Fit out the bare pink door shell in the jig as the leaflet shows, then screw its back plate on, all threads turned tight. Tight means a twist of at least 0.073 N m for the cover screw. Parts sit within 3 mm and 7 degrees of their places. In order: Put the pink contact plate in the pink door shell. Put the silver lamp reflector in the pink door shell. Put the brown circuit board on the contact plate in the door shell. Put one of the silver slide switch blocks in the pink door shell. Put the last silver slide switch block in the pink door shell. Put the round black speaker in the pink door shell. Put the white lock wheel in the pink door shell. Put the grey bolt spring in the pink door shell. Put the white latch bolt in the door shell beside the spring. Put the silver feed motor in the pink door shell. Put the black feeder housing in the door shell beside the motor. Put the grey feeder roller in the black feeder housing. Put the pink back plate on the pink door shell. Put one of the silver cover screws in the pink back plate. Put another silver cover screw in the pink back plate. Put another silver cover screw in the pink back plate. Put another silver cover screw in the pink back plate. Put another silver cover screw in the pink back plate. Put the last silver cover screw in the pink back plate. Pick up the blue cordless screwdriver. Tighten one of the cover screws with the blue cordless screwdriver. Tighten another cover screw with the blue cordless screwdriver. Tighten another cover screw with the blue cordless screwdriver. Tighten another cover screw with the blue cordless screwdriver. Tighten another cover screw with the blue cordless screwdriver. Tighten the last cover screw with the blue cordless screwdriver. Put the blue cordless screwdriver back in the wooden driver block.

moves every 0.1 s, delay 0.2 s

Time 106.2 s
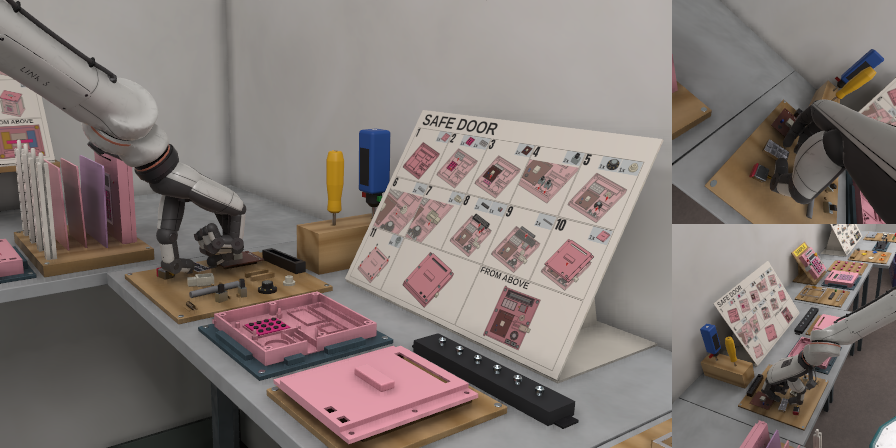C514 R446588521500600500574500567007t524546654i525588657m509561606r486557594l470555585e379479413

Rt500499500i500499500
Rt500500499i500498499m500500499r500500499l500500499
Rt501502499i501497498m500500495r500500496l501500496
R500498499t501503499i501496498
R500496499m500500495r499500496l501501496
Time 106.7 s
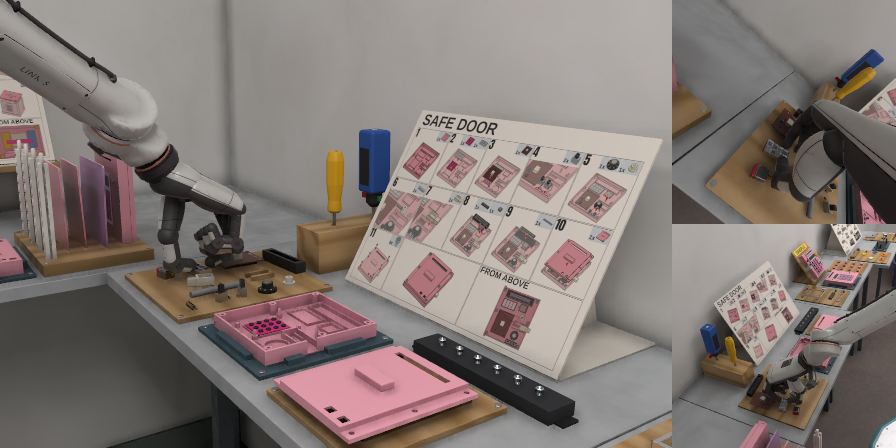C514 R446588521500600500574500567006t524546654i525586656m509561604r486557592l470555583e379479413

R500492500m500500495r499500496l501501496
R499488500r500500496
R500485498m500500496r500501496l500501497
R502482497m500500496r500501496l500501497
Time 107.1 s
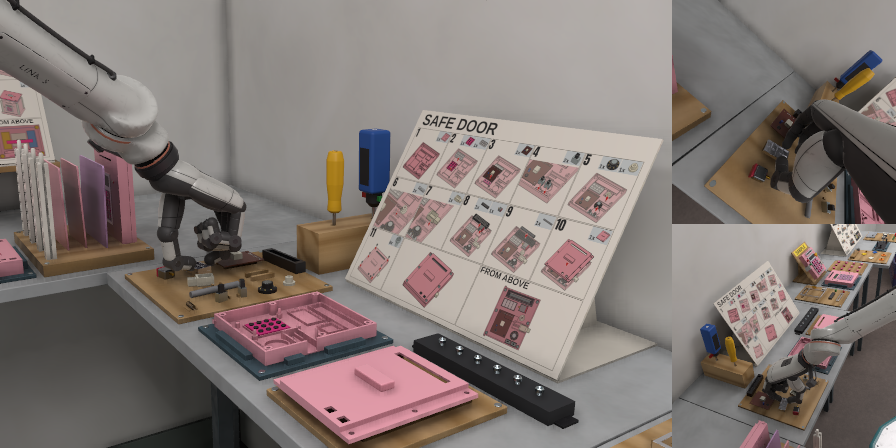C514 R446586521500600500574500567006t525546654i526586656m509562597r486557587l470556578e379479412

R507483492
R514486484500501500500m500501497r500502498l500501498
R523491474500502500500
R532496465500503500500
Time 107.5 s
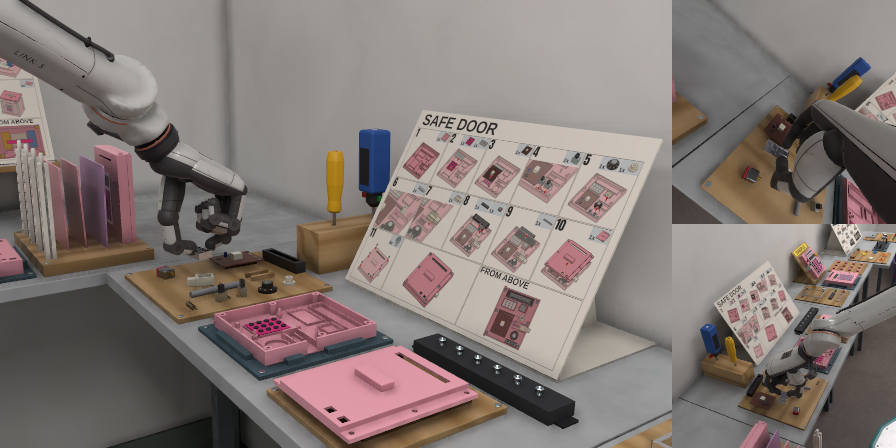C514 R450578517500600500574500567006t525546655i526586656m509562593r486558583l470558575e378478408

R539498458500504500500
R542499455500505500500
R543500453500505500500
R543500452499504499500
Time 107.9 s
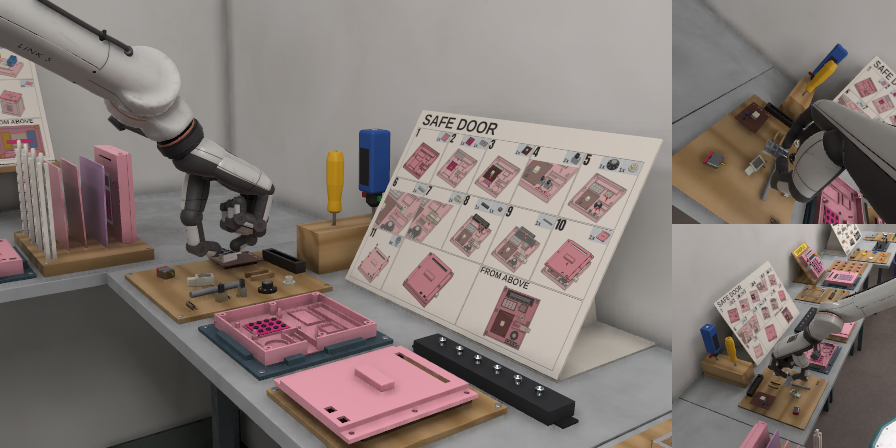C514 R465577500500600501578500563007t525546655i526585656m509563591r486560582l469558574e378477403

R540501455499504499500
R539502458499504499500
R532505465499503499500
R524509473499503499500
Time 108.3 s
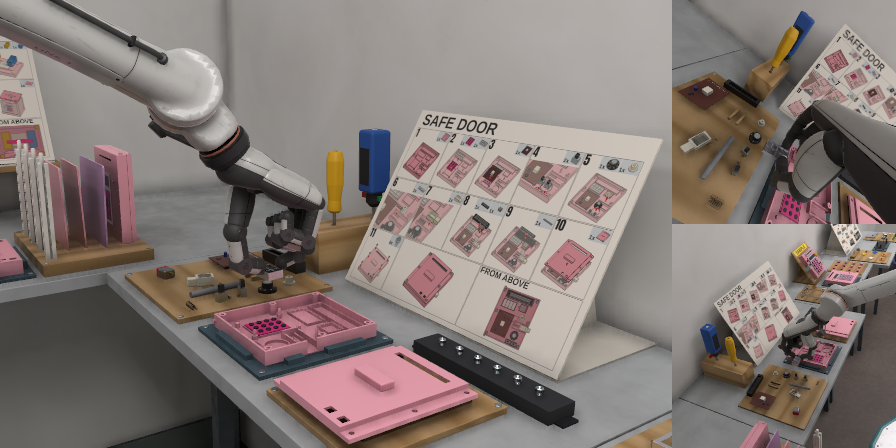C514 R484578480500600501582500558007t525546655i526585656m509563591r486560582l469558574e381477400

R515511483
R507512492
R502510497
R500507499
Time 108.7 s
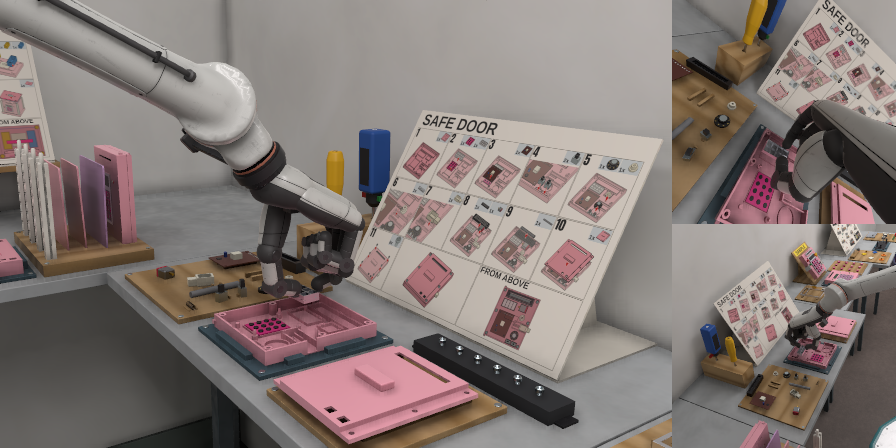C514 R491582471500600500583500556007t525546655i526585656m509563591r486560582l469558574e385478401

R499504500
hold
hold
hold
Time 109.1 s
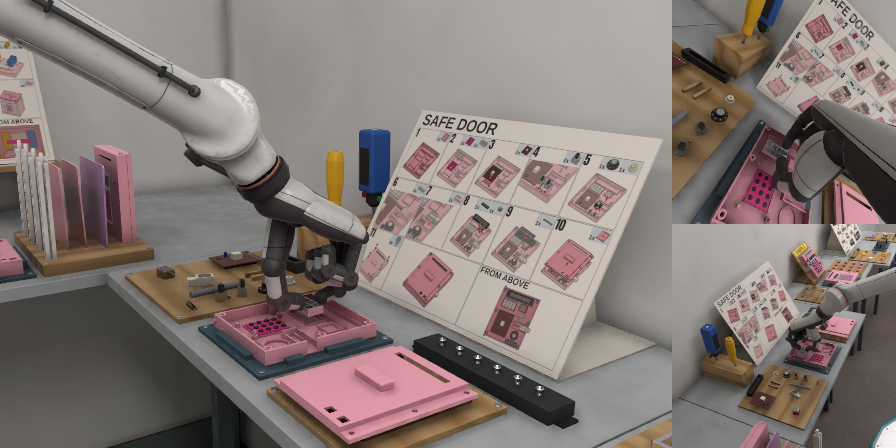C514 R491585471500600500583500556007t525546655i526585656m509563591r486560582l469558574e385478401

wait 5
Rt500504498i500497499m500501500r499501499
hold
hold
R500500500501501501500
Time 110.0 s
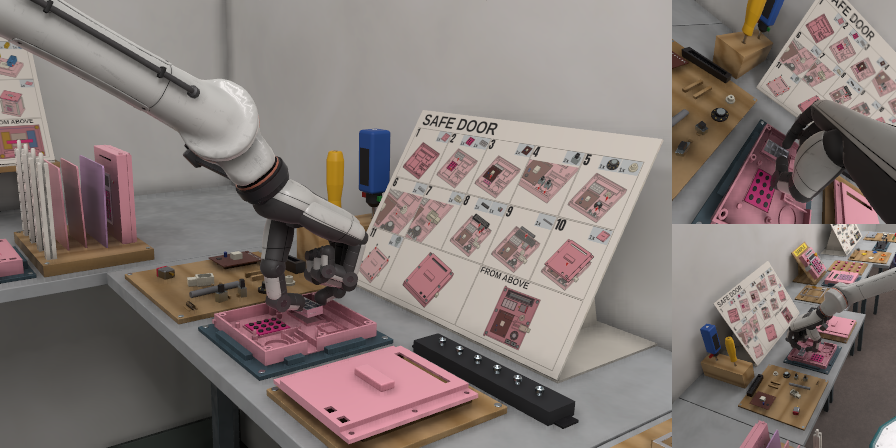C514 R491585471501600500583500556007t525546654i525586656m509563591r486560582l469558574e385478401

R500500500502501502500
R500500499502500503500
R500500499502500504500
R500500499501501503500
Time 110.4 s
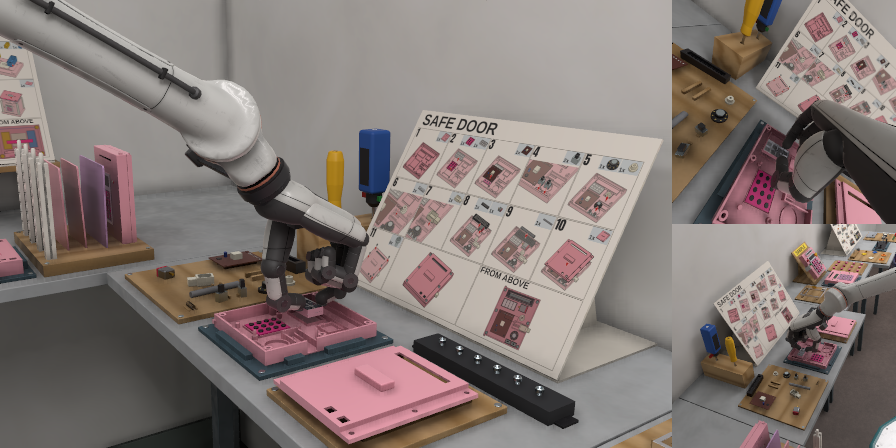C514 R491585471498600502583500555007t525546654i525586657m509563591r486560582l469558574e386478401

R500500499
R500500499500500500500
R500501500
R500502500
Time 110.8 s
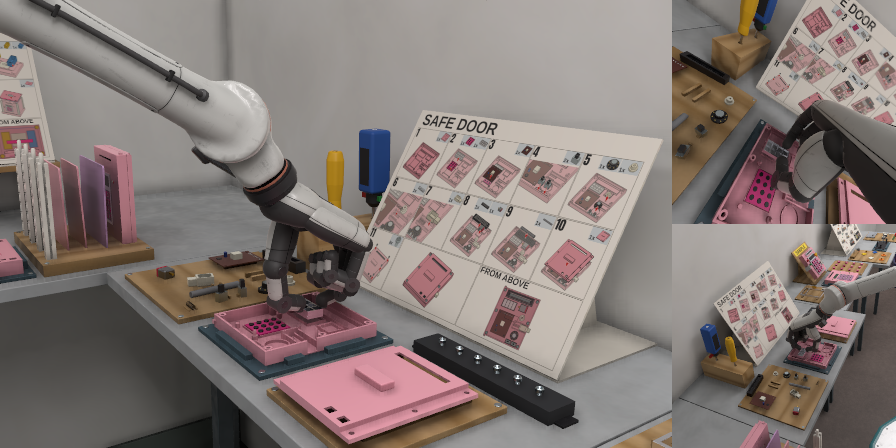C514 R491585471495600503584503555007t525546654i525586657m509563591r486560582l469558574e387478401

R499502500
R499502500
R499501500
hold
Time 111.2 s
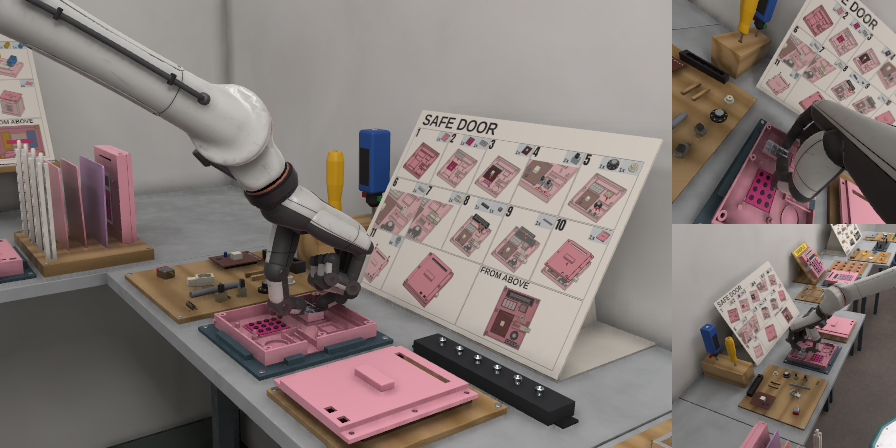C514 R492587471495600503584503555007t525546654i525586657m509563591r486560582l469558574e388479402

R499499500
hold
hold
hold
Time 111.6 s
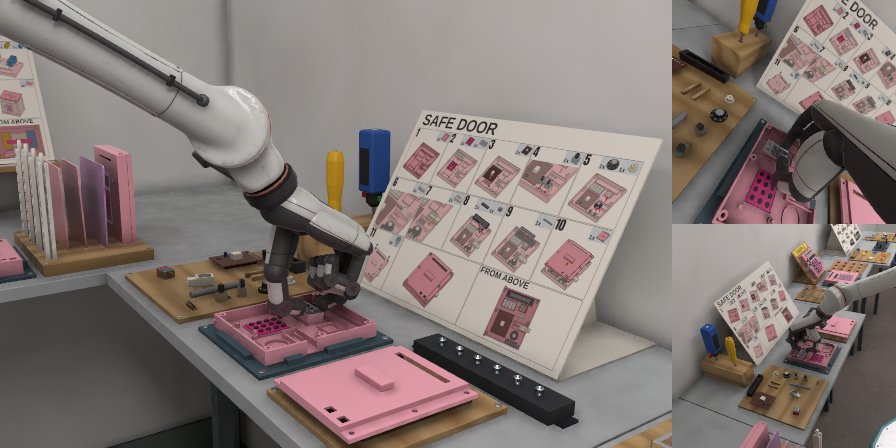C514 R491586471495600503584503555007t525546654i525586657m509563591r486560582l469558574e388479402

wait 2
Rt500502499i501498499
Rt500501500i500499500
Rt500499500i500501500
Rt500498500i499502500
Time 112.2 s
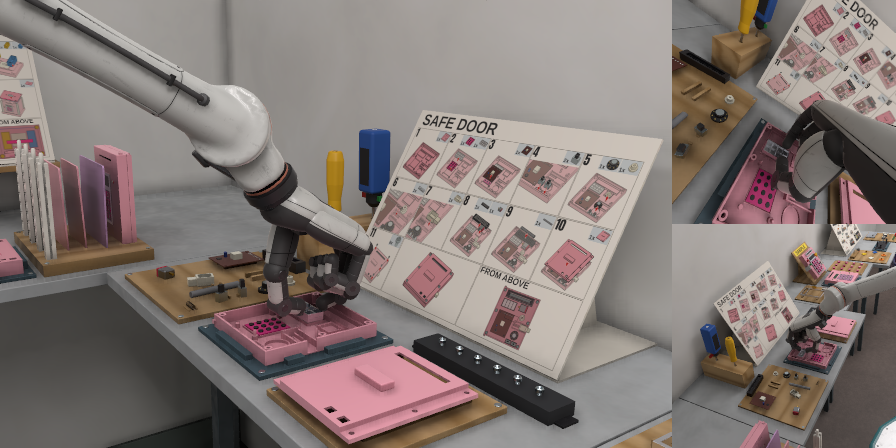C514 R491586471495600503584503555007t525546654i525586657m509563591r486560582l469558574e388479402

Rt500497500i500503500
Rt500499500i500502500
hold
hold
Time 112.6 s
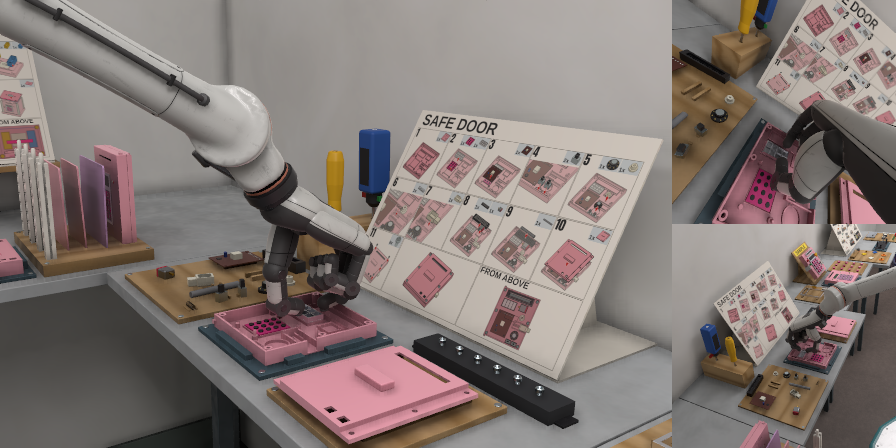C514 R491586471495600503584503555010t525544654i525589657m509563591r486560582l469558574e388479402

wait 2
R500497499
R499493500r501500500l499500500
R498488501i500501500m500499506r501499502l499499502
R498485503m500498509r500500505
R498489502m500499510r499499506l502497505
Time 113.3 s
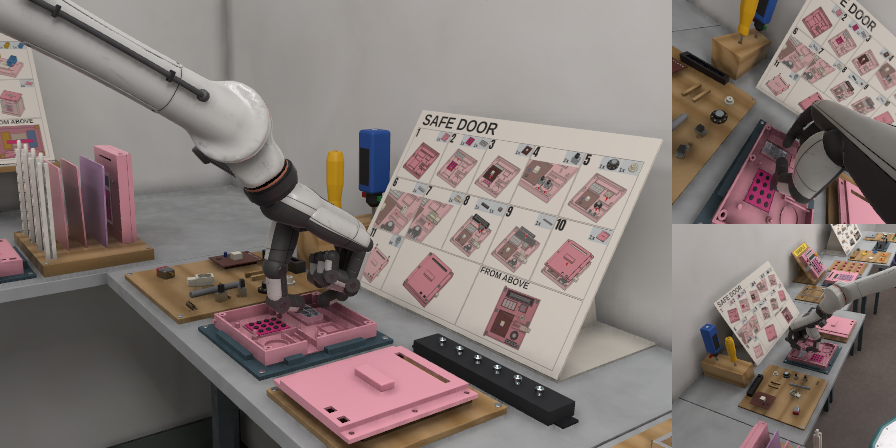C514 R491584471495600503584503555010t525544654i525589657m509563593r486560582l468558574e387478401

Rm500500507l502498505
Rm500500503r500500503l501500503
Rm500500502r500500503l501500502
R499499502t500502500i500497500m500500502r500498505l501500505
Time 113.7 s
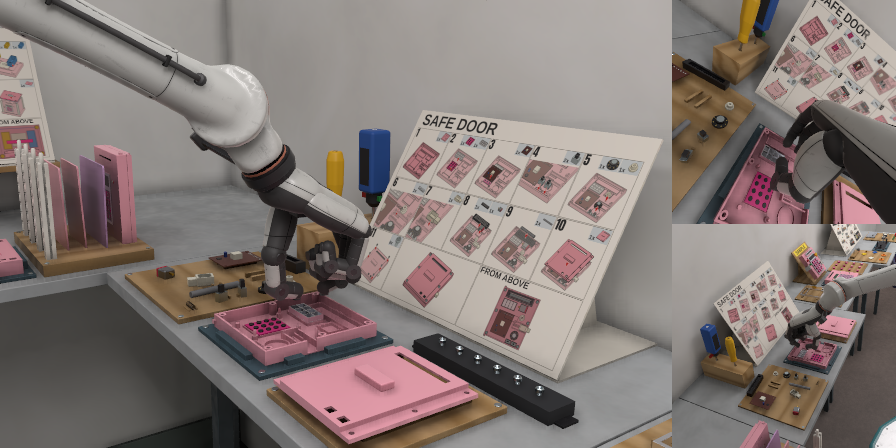C514 R491581472495600503584503555010t525544654i525590657m509562604r486559589l469556580e386478401

R493494511i500497499m500500501l501500504
R487489523t500507498i501493497m500500497r500499499l500501500
R480490535499500499500t500499500i500499500m500500501r500500501l500500501
R475495544499499498500t501504498i501495498m500500499r500500499l500500499
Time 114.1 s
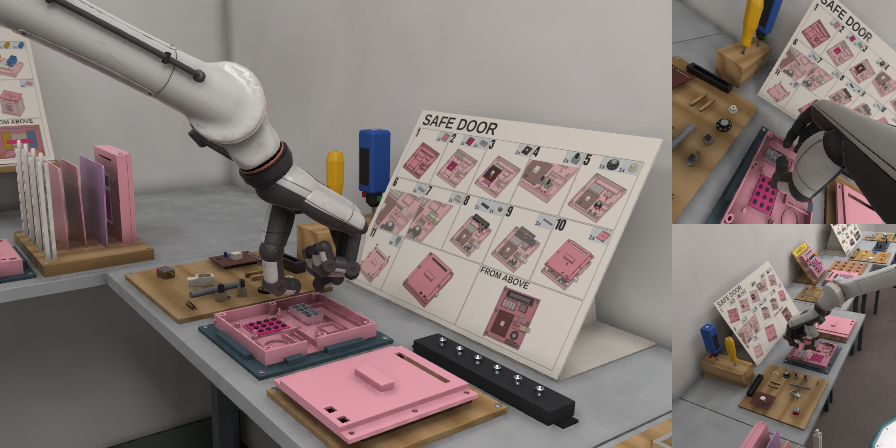C514 R488579477495600503584503555005t525548654i525586656m509561604r486557593l470556584e385478401

R472497549t500498501i500501501m500501502r500500502l500499501
R471497551500500499500t500501500i500498500m500501500r500500499
R470498551500500499500t499498502i499502502m500500502r500500501
R470498551500499499500
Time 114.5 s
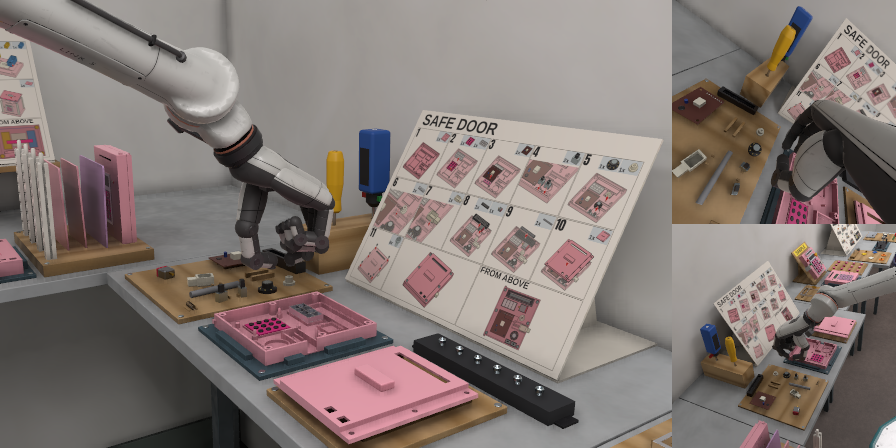C514 R477577498497600501584502555003t525548654i526584656m509562604r486557593l469555584e384479407

R471498551500499499500
R472498549500500499500i500501500
R475499543500500499500
R481500533
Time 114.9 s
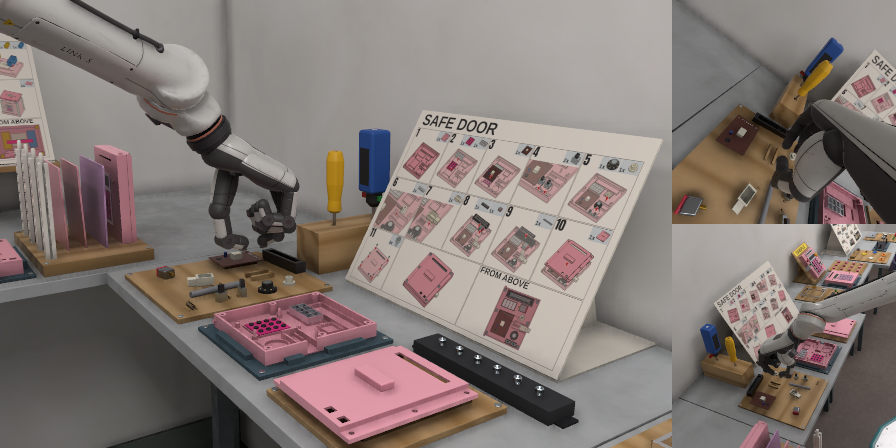C514 R465577520499600500584501555005t524547655i525586657m509561606r486557593l469555584e385481417

R487501523501499499500
R492501512
R496500504
hold
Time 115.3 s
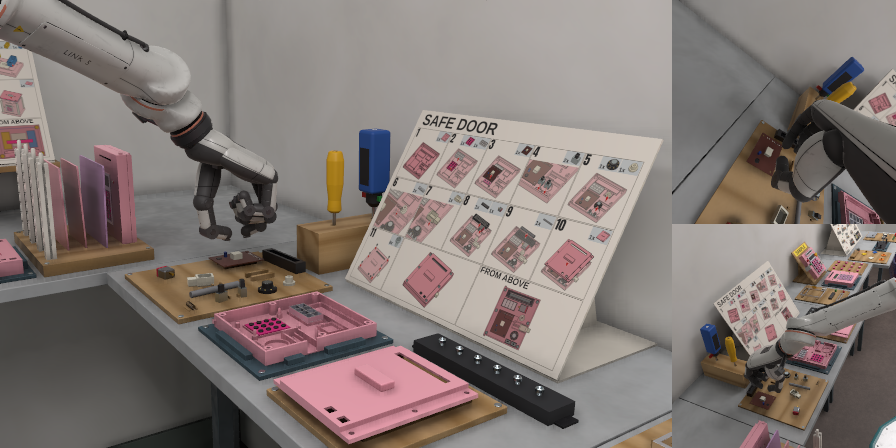C514 R458577532500600500583500556005t524547655i525586657m509562606r486557593l469555584e385484423

hold
R500499499
hold
R500499499
